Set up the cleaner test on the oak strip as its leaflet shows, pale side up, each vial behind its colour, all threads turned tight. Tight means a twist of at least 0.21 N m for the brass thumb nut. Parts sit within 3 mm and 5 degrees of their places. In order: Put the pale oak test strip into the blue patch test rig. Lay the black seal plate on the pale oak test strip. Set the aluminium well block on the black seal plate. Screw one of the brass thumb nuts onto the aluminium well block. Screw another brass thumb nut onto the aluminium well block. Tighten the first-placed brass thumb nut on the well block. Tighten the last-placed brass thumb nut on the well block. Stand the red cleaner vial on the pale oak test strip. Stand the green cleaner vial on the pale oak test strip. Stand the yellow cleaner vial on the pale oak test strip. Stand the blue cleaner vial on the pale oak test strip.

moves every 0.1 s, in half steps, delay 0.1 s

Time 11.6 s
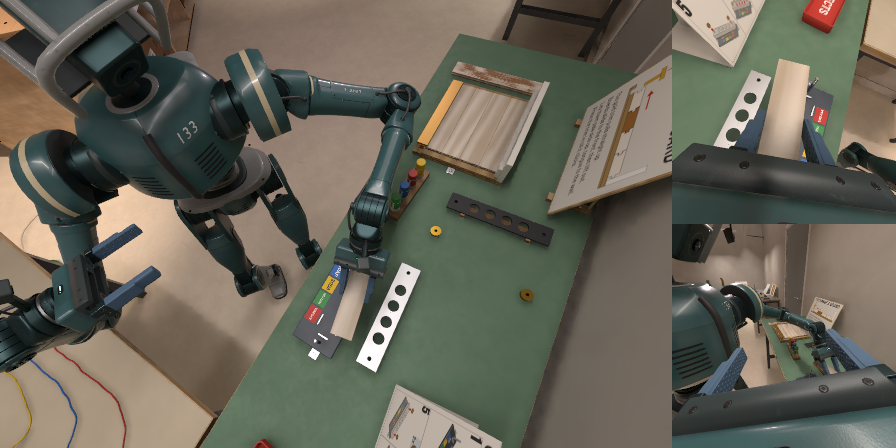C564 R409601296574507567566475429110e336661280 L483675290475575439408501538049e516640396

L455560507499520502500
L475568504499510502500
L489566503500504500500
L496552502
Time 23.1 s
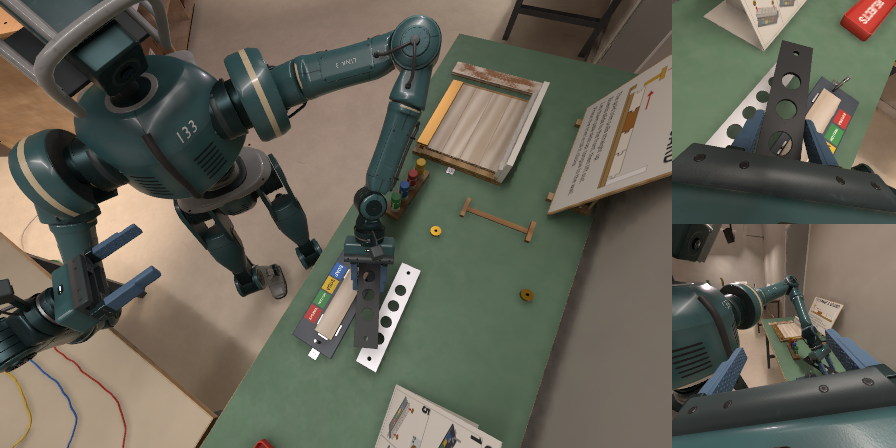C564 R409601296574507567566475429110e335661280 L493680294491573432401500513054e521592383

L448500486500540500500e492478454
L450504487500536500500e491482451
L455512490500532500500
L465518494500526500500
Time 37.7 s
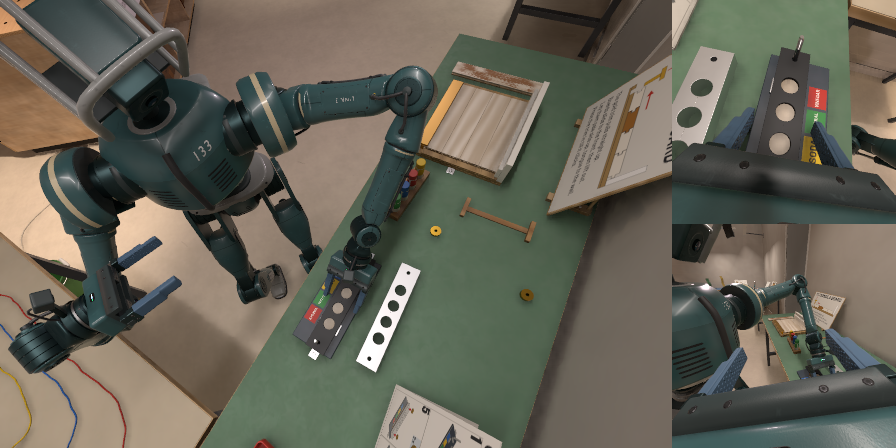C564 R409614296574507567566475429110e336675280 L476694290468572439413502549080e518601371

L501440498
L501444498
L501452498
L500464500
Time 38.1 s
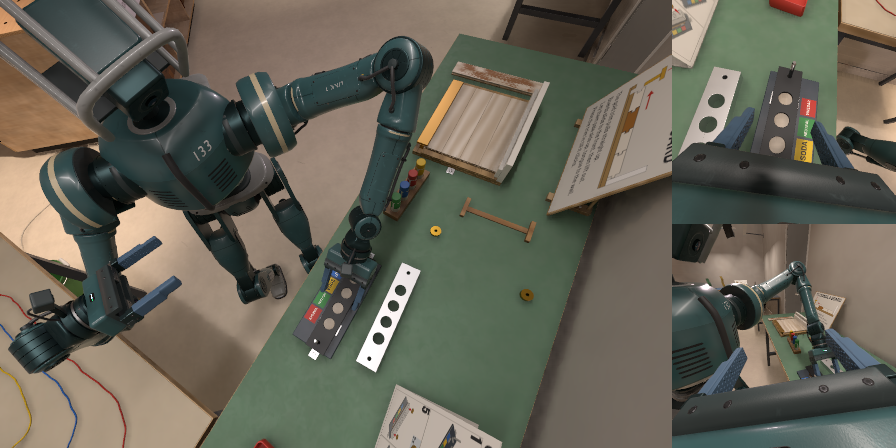C564 R409614296574507567566475429110e336675280 L476682290468572439413502549080e512587371

L500476500
hold
hold
hold
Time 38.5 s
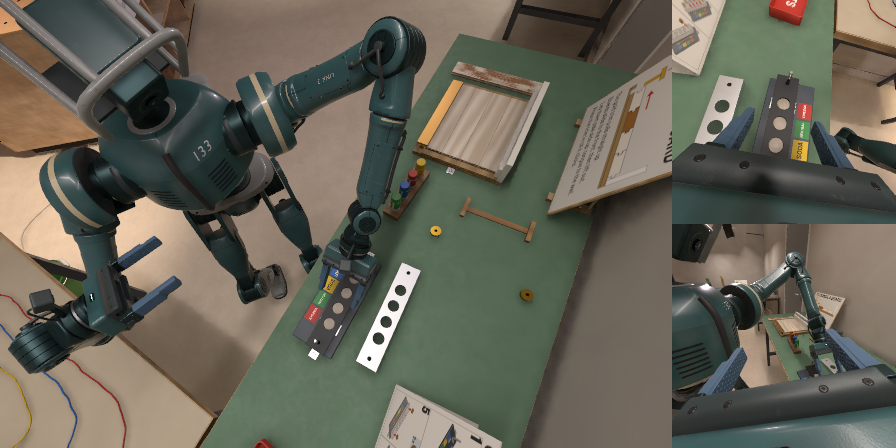C564 R409614296574507567566475429110e336675280 L476678290468572439413502549080e510583371

hold
R500496500 L500498500
R500486500e500486500 L500486500e498484499
R500470500e500468500 L500468500e498466499
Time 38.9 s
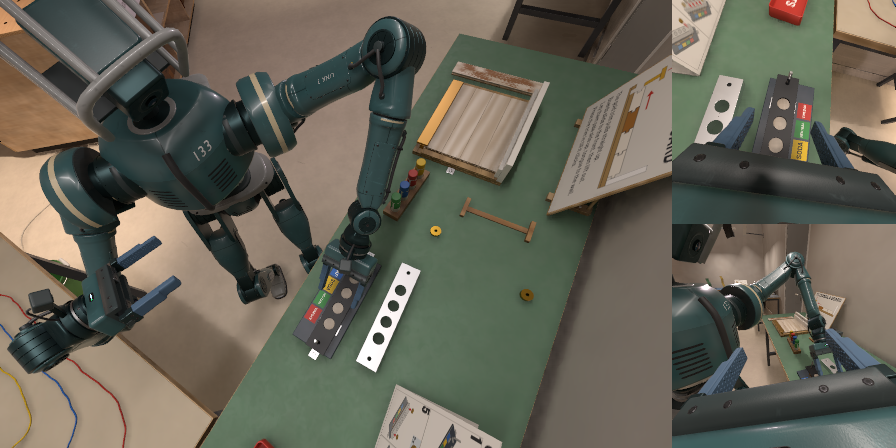C564 R409613296574507567566475429110e336674279 L476677290468572439413502549080e510582371

R500456500e501456498 L500454500e497452498
R500450500e502452497 L500450500e494448499
R500452500e501454498 L500454500e496452500
R500462500e498462503 L500464500e504464500
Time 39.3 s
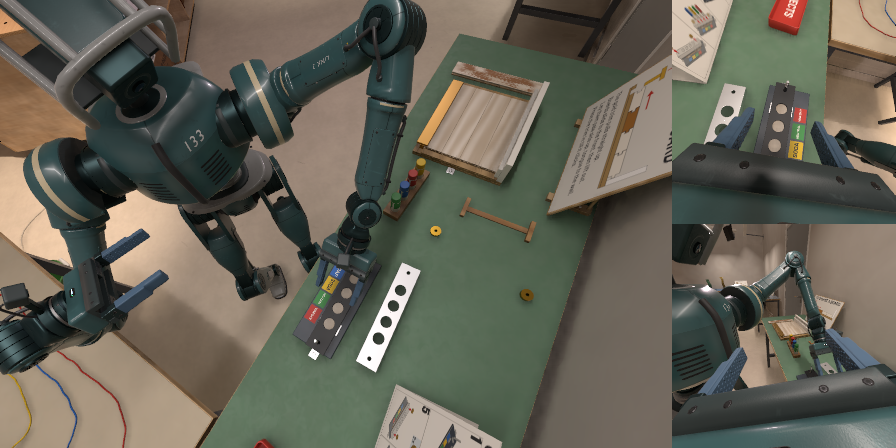C564 R409603296574507567566475429110e336664279 L476666290468572439413502549080e509571371

R500480500e496478507 L500480500e509482500
hold
hold
R500500500
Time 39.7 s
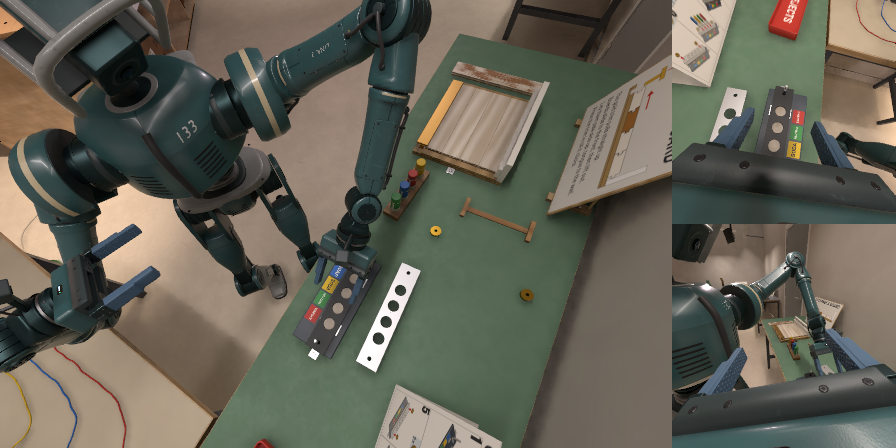C564 R409601296574507567566475429110e336661280 L476664290468572439413502549080e510569371

hold
hold
B499502498
B498506493
B496511487
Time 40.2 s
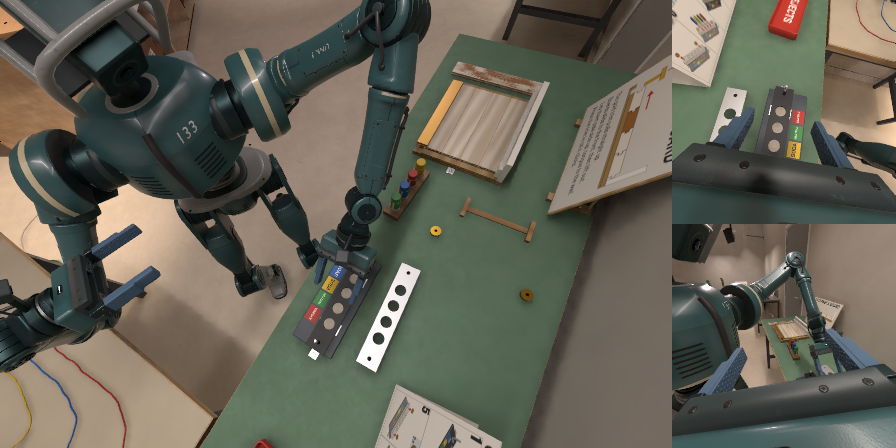C564 R409600296574507567566475429110e336661281 L476664290468573439413502549080e510569371

B494517481
B492522476
B491527471
B490530466
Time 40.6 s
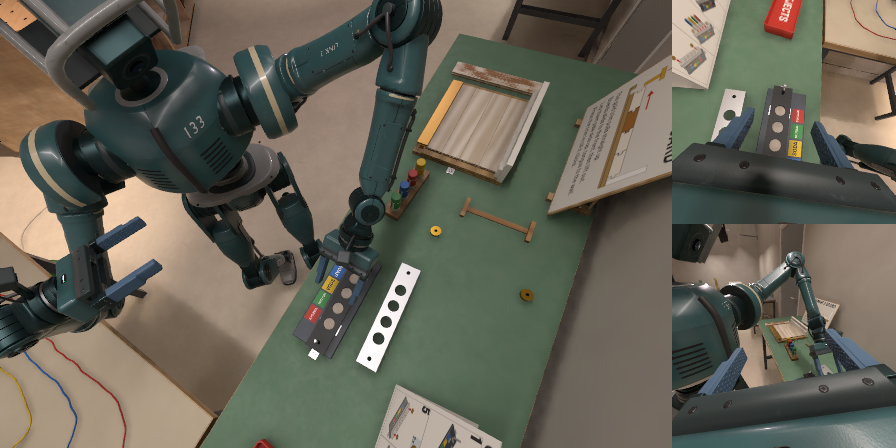C564 R411600301578507562562475425110e336661291 L477664290464573441416502554080e517569369

B489534462
B488536459
B488538458
B487538457
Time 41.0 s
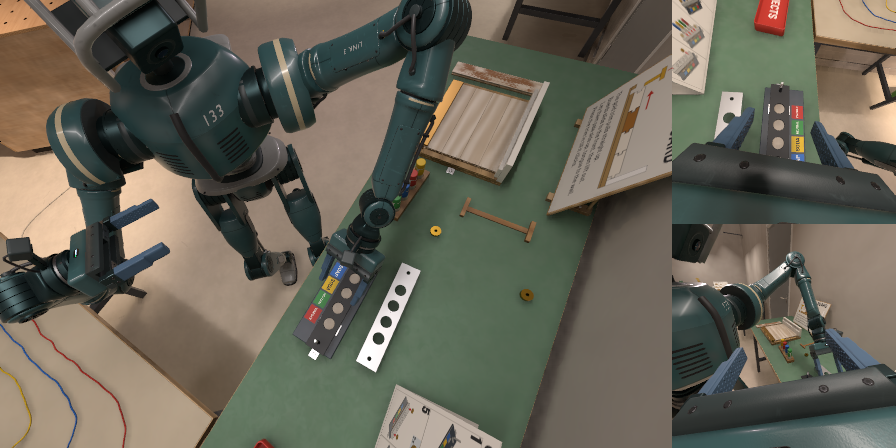C564 R414600309585507553553475419110e339661308 L479664291458572446423502563080e527569364

B487538458
B488536459
L500500500 B489535460
B490532464
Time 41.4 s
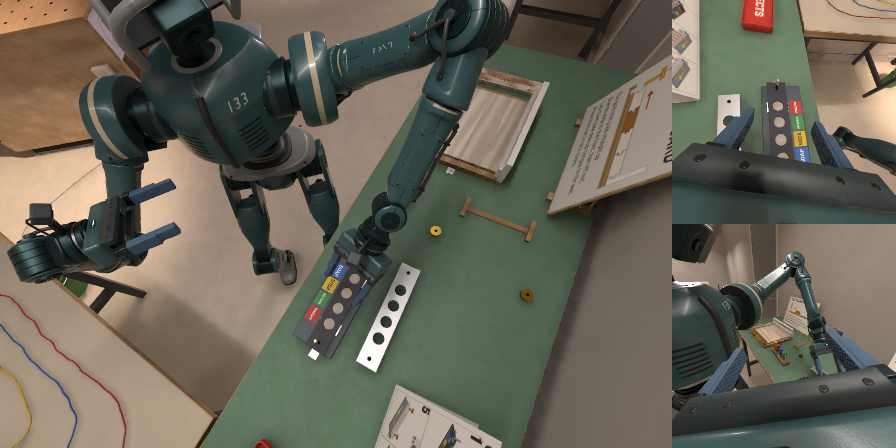C564 R418600317591507542542475413110e343661325 L480664291451572451431502572080e537569358

B490530467
B491526471
B493521477
B494515483
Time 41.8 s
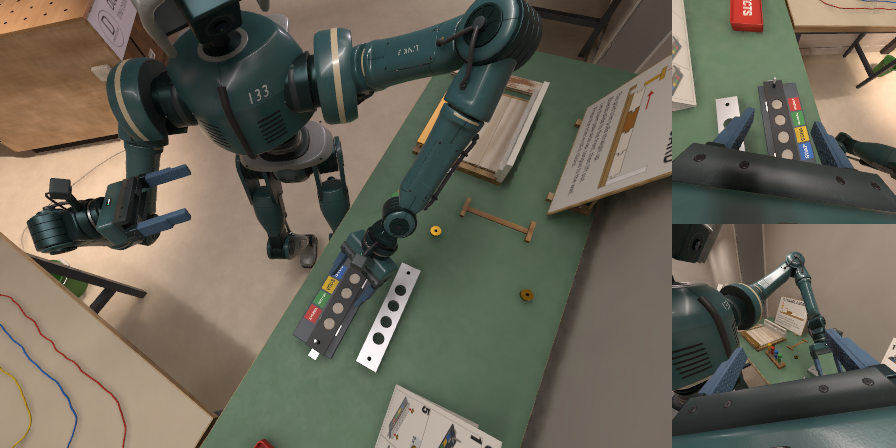C564 R422600323594507533534475409110e348661337 L482664291447572456438502579080e544569353

B496510488
hold
hold
hold
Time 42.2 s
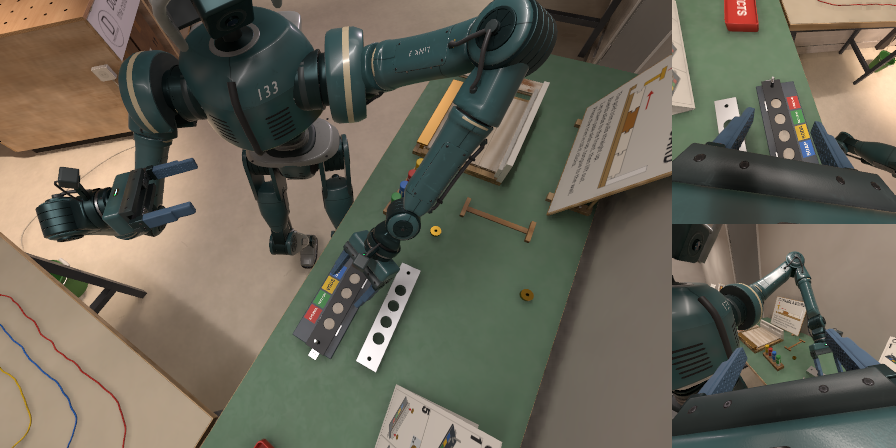C564 R424600325595507531531475408110e349661340 L482664291446572458440502580080e546569352

hold
hold
hold
hold
hold
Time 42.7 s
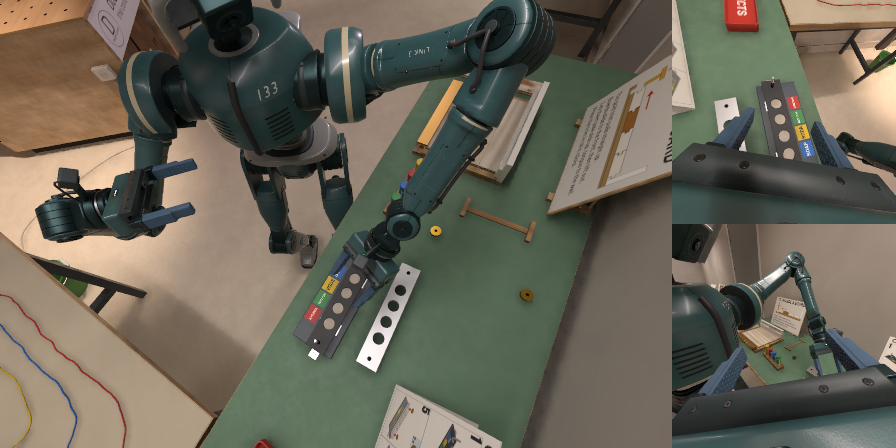C564 R423600325595507531532475408110e349661340 L482664291446572458440502580080e546569352

L503500499
L510498494498498499500
L521494487495494497500
L534492480490490497500
L546490476487486495500
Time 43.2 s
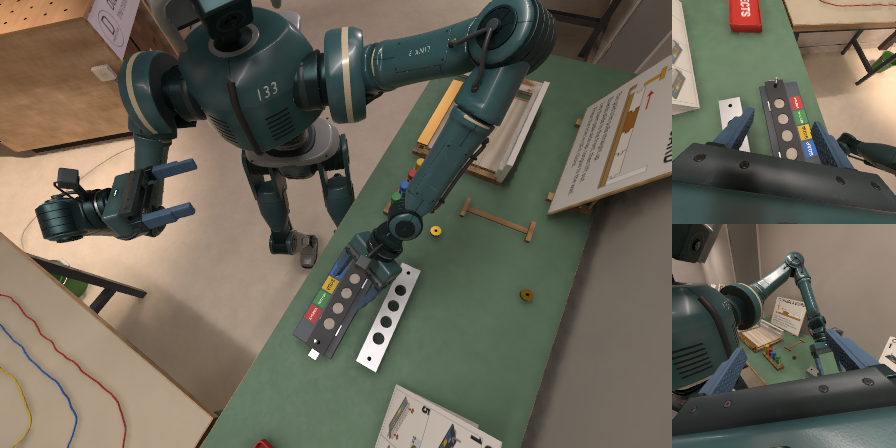C564 R423600325595507531531475408110e349661340 L485663290448572454438505578080e548570355

L560488472485484494500
L570488471485480494500
L579490471486478492500
L587494476487474490500e546548556
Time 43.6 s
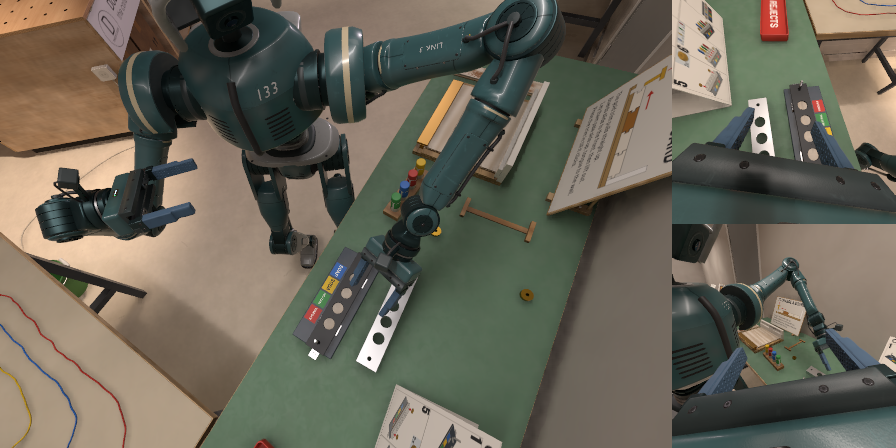C564 R423600325595507531531475408110e349661340 L498661284457569441429515569080e557576364

L590500482489474491500e550562563
L588508490491474492500e545572562
L585516496493474492500e541580562
L577526502498474492500e533590555
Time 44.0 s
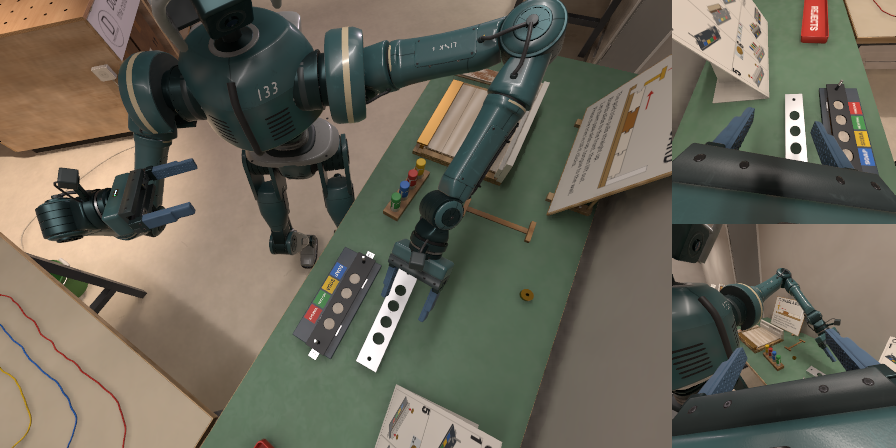C564 R423600325595507531532475408110e349661340 L517661281474566429419524553080e566590377

L567536508503476495500e527598554
L552544514506480497500e517602547
L534550517509484500500e507606541
L515550513510486503500e498610531
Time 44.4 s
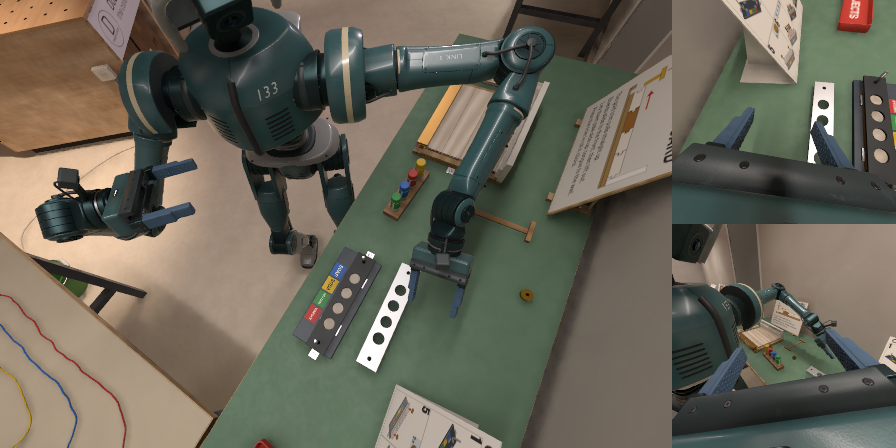C564 R423600325595507531532475408110e349661340 L530669283487569428412525540080e570611387

L499550511510490506500e490608522
L482550508511494509500e481604512
L468550507510498510500e475598507
L457542503510502510500e470592497
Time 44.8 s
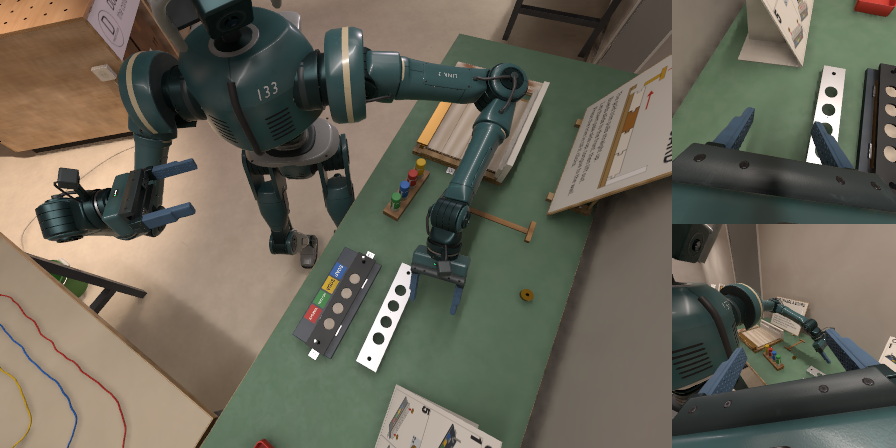C564 R423600325595507531531475408110e349661340 L529681285487574434409517537080e566634390

L450534499510504510500e466582490
L447526495509504512500e465572485
L446522497507506511500e465564485
L449516496506508510500e469552485
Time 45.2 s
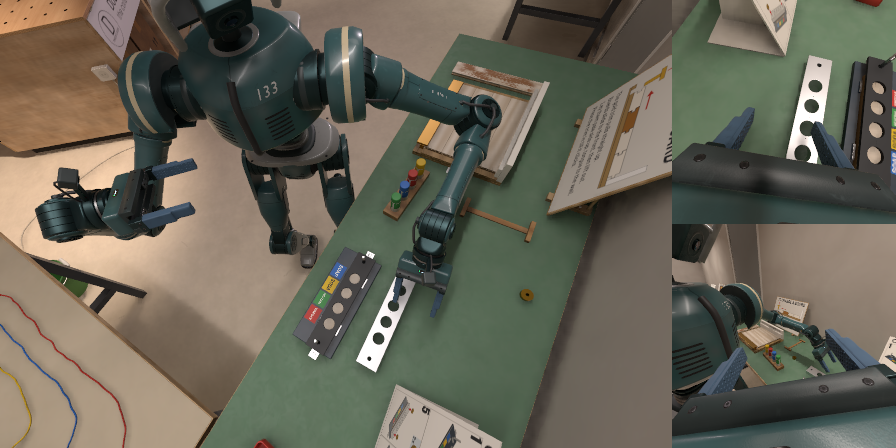C564 R423600325595507531531475408110e349661340 L518687285479577439409507540080e559649387

L455512498505508507500e474540485
L465508496503506506500e477530487
L474504497502504504500e483522490
L485502498501502503500
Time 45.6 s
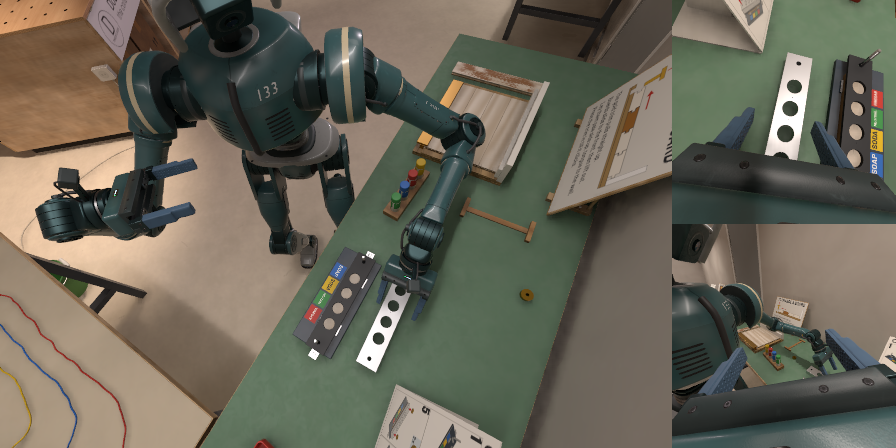C564 R423600325595507531532475408110e349661340 L510690284472577443411501545080e554656385

hold
hold
L500500500
L496510495
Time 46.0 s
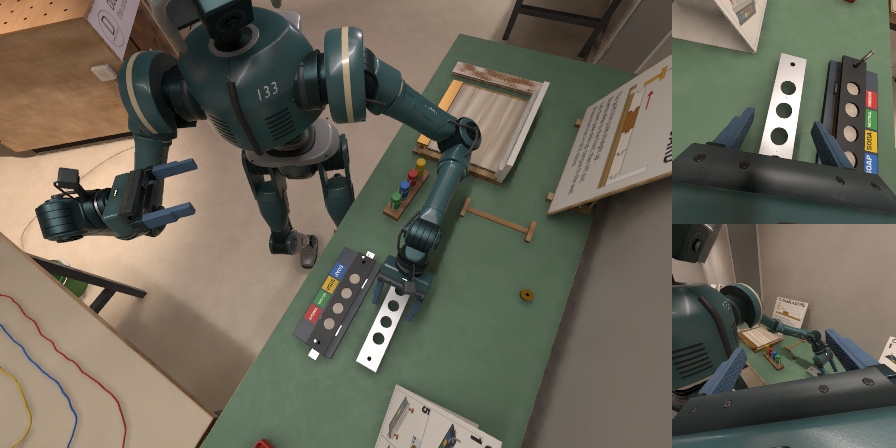C564 R423600325595507531532475408110e349661340 L508690284471577443411500546080e554657384

L493522492
L493534489
L493542489497500501500
L495544493
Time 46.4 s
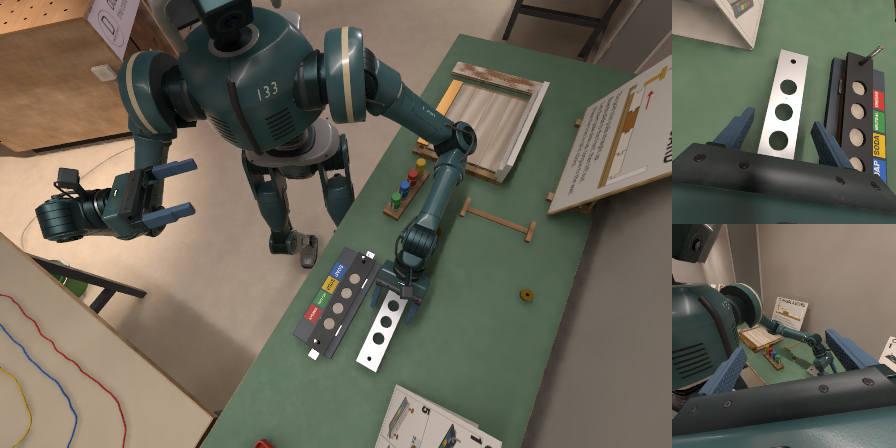C564 R423600325595507531531475408110e349661340 L507696282471577443411500546080e551660384

L497544498
L500532500
L499524502
L499512502
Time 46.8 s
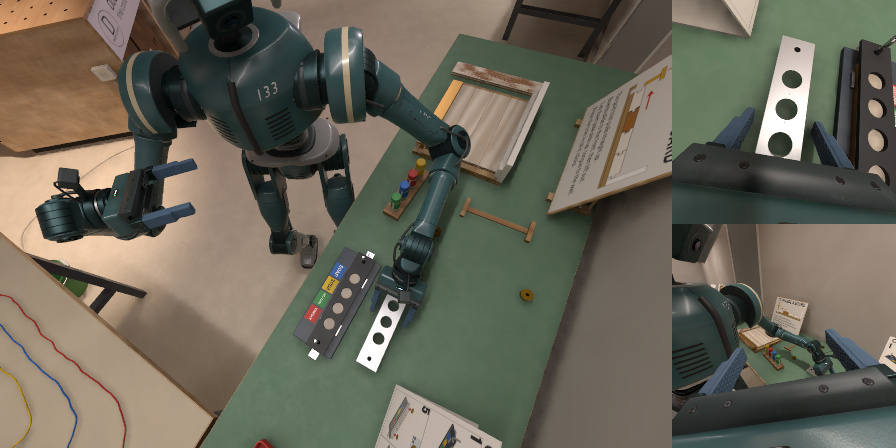C564 R423600325595507531532475408110e349661340 L506704282471576442411500546080e549663384

hold
hold
L502500501500500500460
hold
L500500500
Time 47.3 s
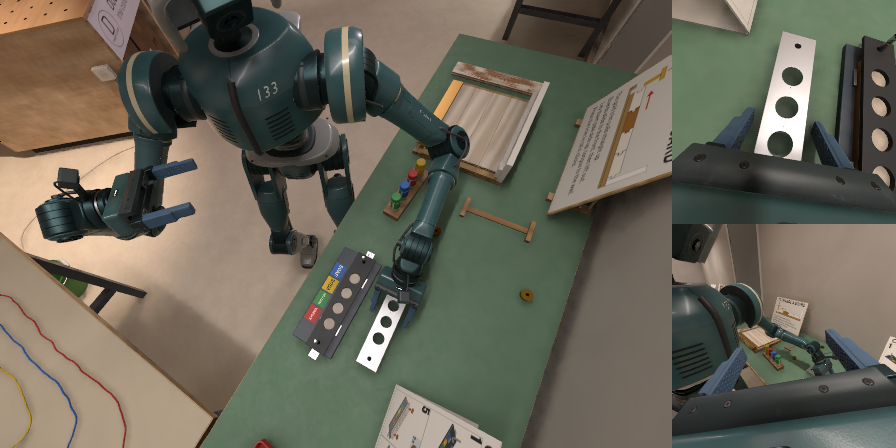C564 R423600325595507531532475408110e349661340 L507704282471576442411500546072e549663385

hold
hold
hold
hold
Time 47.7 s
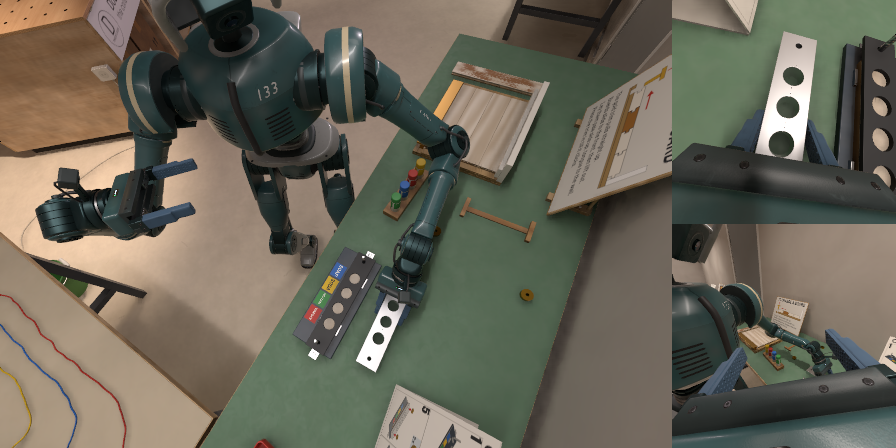C564 R424600325595507531532475408110e349661340 L507704282471576442411500546054e549663385

hold
L498488499
L498472499
L499444497
L499420497
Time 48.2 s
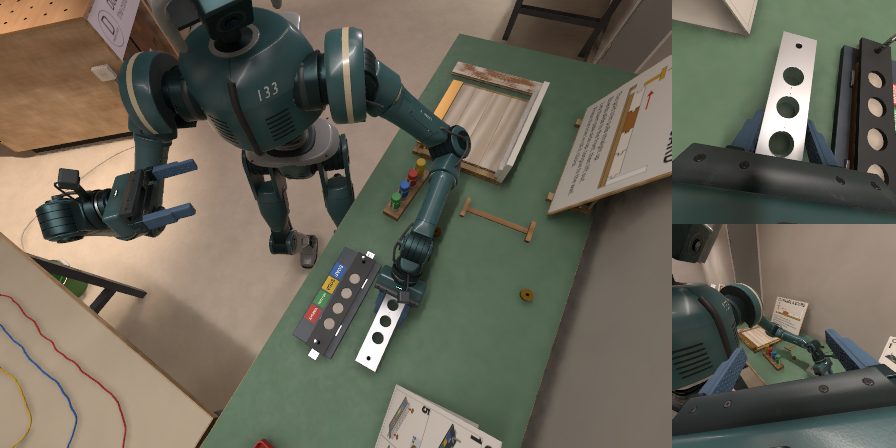C564 R424600324595507531532475408110e349661340 L506700282471577443411500546054e550662384

L493406501
L485406503
L463416509
L441428515500502500500
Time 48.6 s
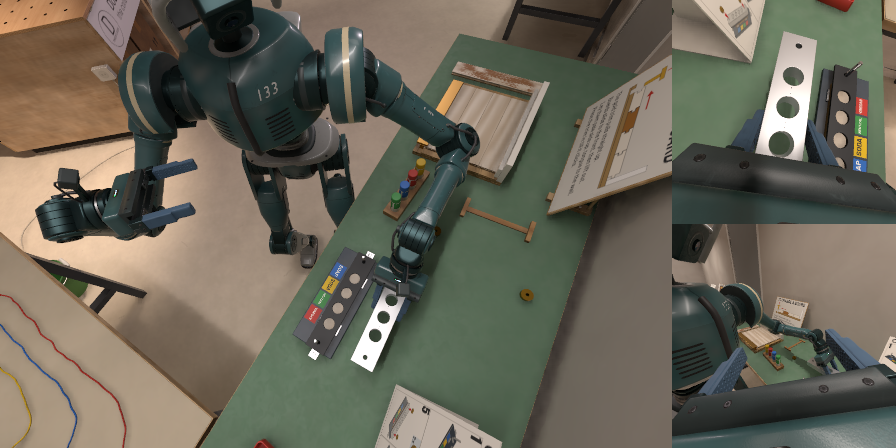C564 R424600325595507531532475408110e349661340 L503682283471577443411500546054e553657380

L419444521500504500500
L409458522497504501500
L410478525497504501500
L415494523
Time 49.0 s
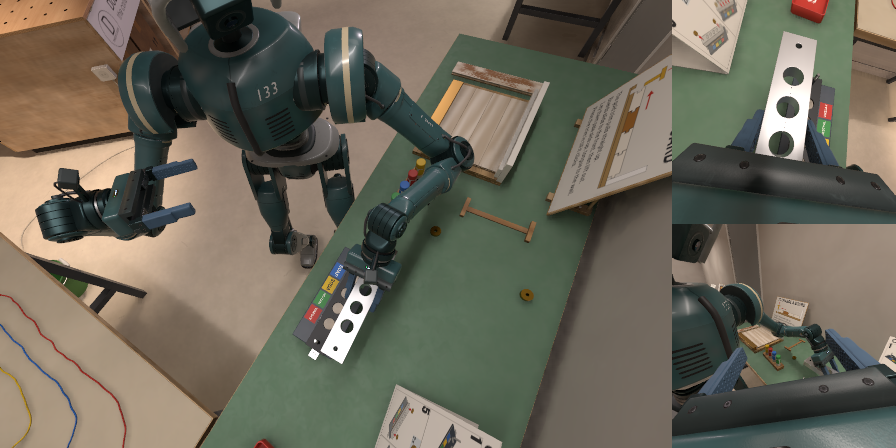C564 R424600325595507531532475408110e349661340 L485674288471577444412501547054e547662371

L440518517500504500500
L464536512
L484540507
L495528504
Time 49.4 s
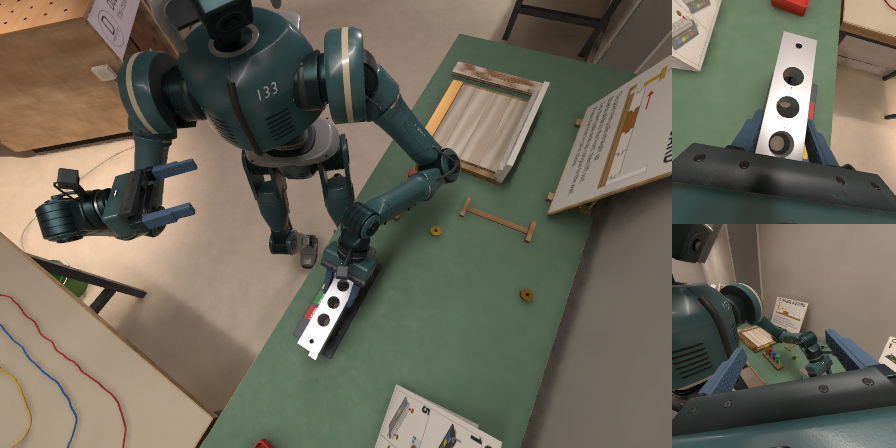C564 R424600325595507531532475408110e349661340 L476681290470577444413501549054e541667371

L501512503
hold
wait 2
L501498503
L501502503499502502500
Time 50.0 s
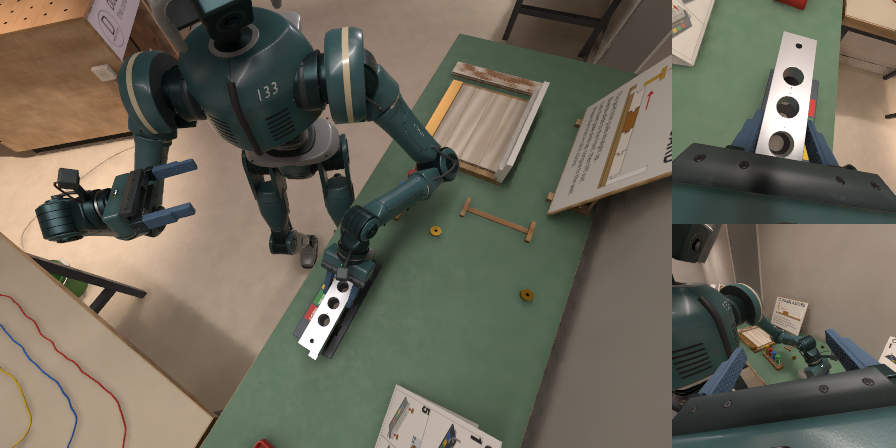C564 R424600325595507531532475408110e349661340 L476683290470577444413501549054e541667372

L502506504498502503500
L502506504
L501506503
L501508503
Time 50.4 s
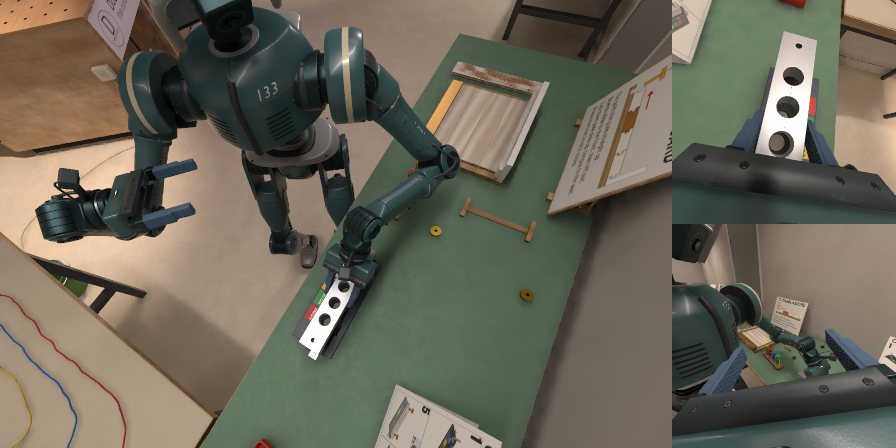C564 R424600325595507531532475408110e349661340 L476685291468577444413500550054e542667374

L501508503
L501506503
L499506502
L499508502
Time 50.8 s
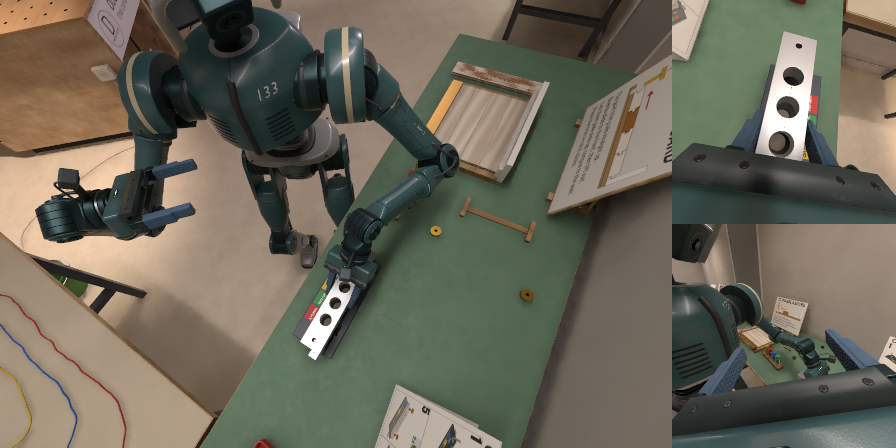C564 R424600325595507531532475408110e349661340 L476687291468577444413500549054e542668375

L499508502
L501508503
L502504501
hold
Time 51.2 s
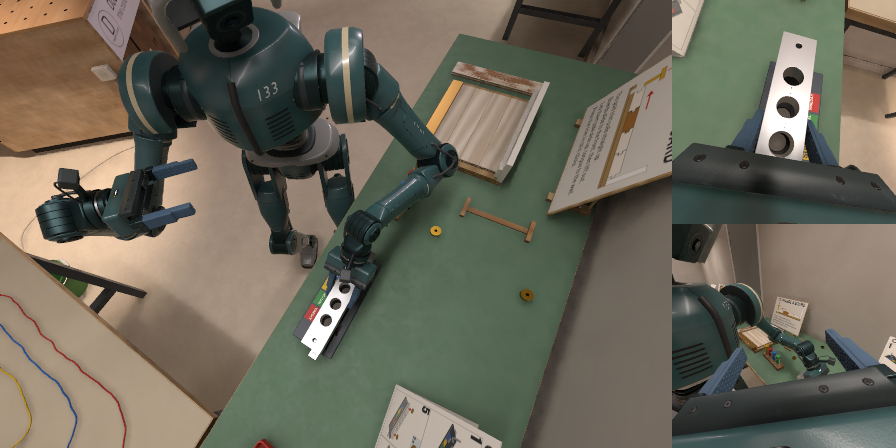C564 R424600325595507531532475408110e349661340 L476690291468577444413500550054e542668376

L502498501
L501498503
L499498502
L496498502
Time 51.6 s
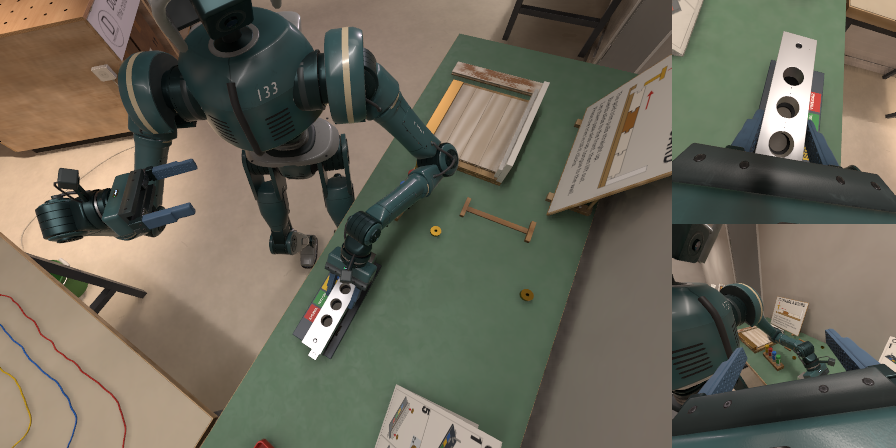C564 R423600325595507531531475408110e349661340 L476691291468577444413500549054e542668377

L497498501
L497500501
L502500501
L503498502
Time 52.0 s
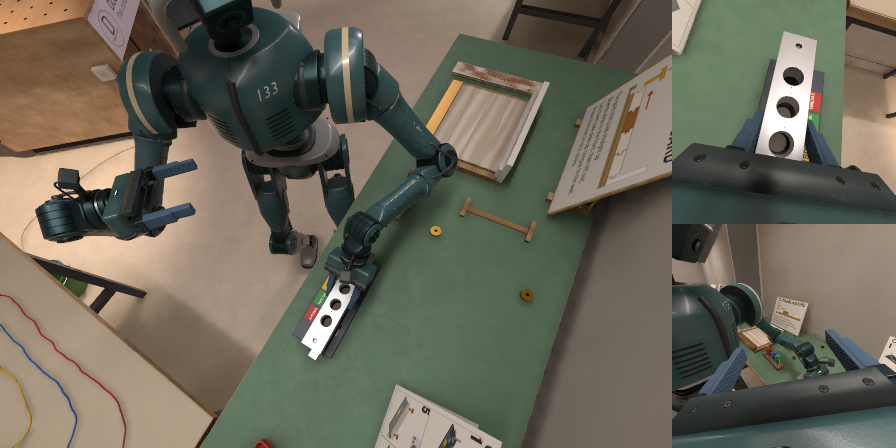C564 R424600325595507531532475408110e349661340 L476691290468577444413500550054e542668377

L503500502
L502504501
L499508502
L499508502
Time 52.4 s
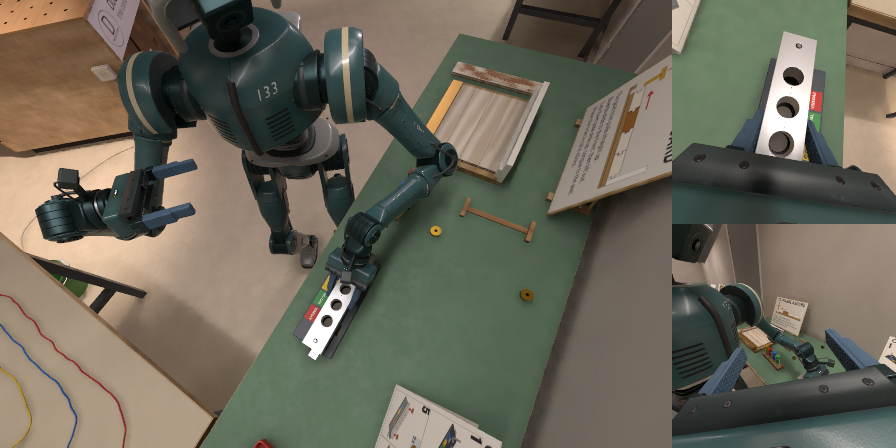C564 R423600325595507531532475408110e349661340 L476693290468577444413500549054e542669377

L499508502
L501508503
L501506503
L501506503
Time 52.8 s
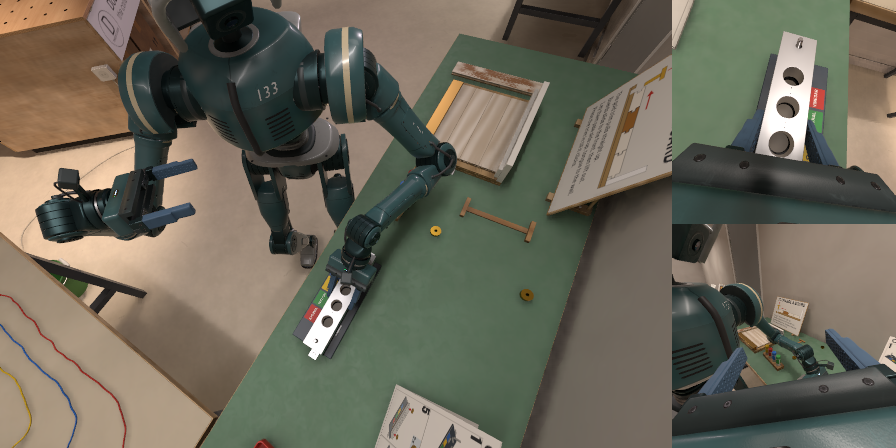C564 R423600325595507531532475408110e349661340 L476695291468577444413500550054e541669378

L501508503
L501506503
L502504501
hold
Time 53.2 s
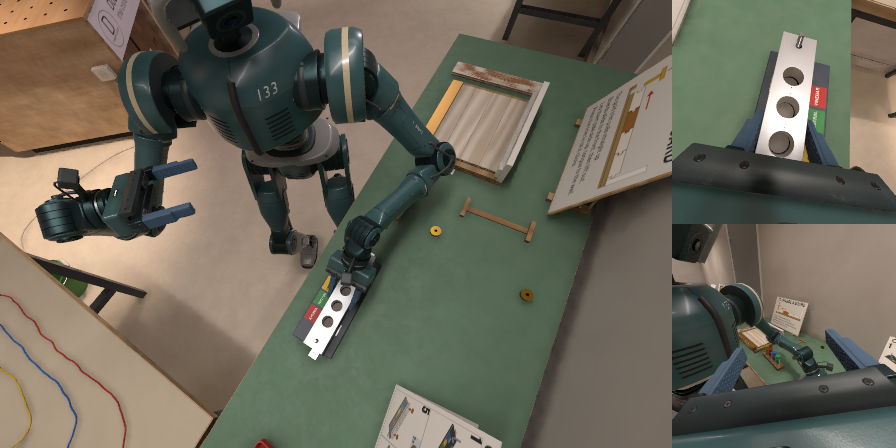C564 R423600325595507531531475408110e349661340 L476697291468577444413500550054e541669379

L502496501
hold
hold
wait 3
L500500500500500500520
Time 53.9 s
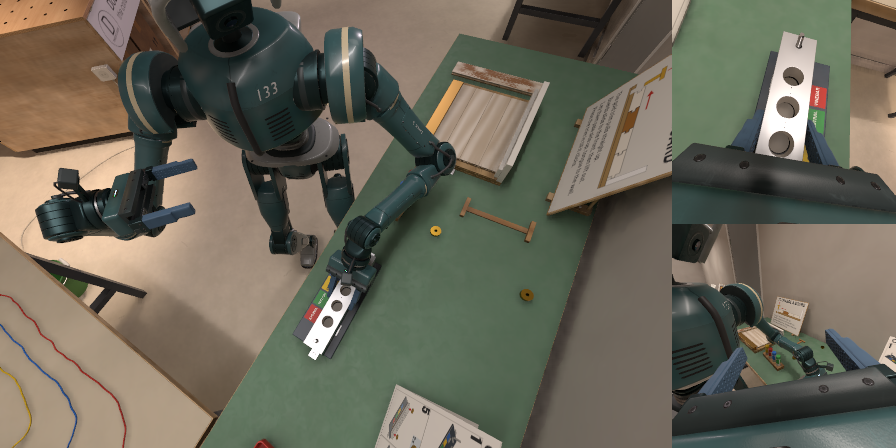C564 R423600325595507531532475408110e349661340 L476697291468577444413500550054e541669379

hold
hold
hold
hold
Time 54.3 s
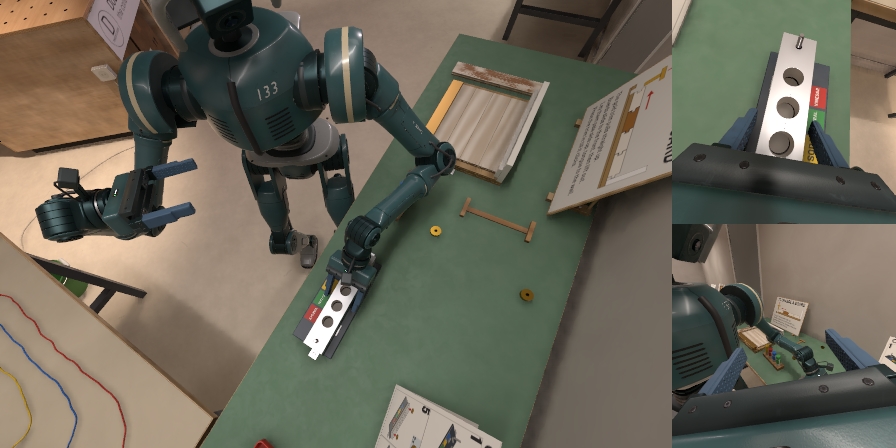C564 R423600325595507531532475408110e349661340 L476697291468576444413500550074e541669379

hold
L500492500
L502476501
L512456500503498499500
L528438500505496498500
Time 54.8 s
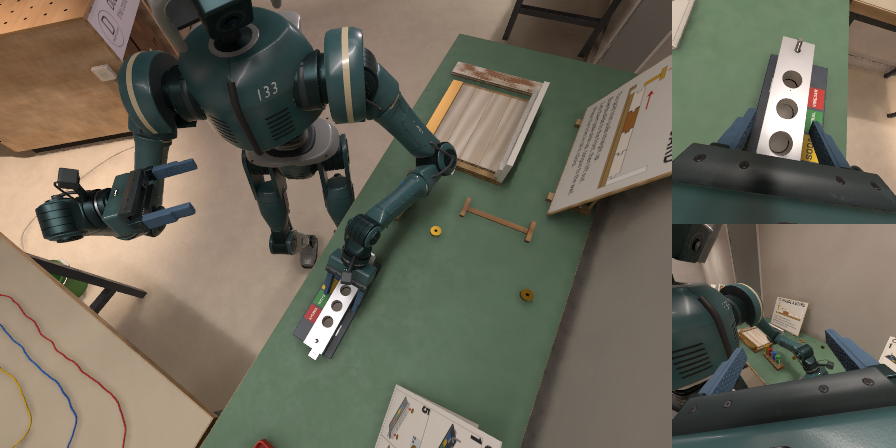C564 R423600325595507531532475408110e349661340 L477692291469577444413500549074e542668377

L553442500509494496500
L582456501513490494500
L604480504516488493500
L613498504517486494500
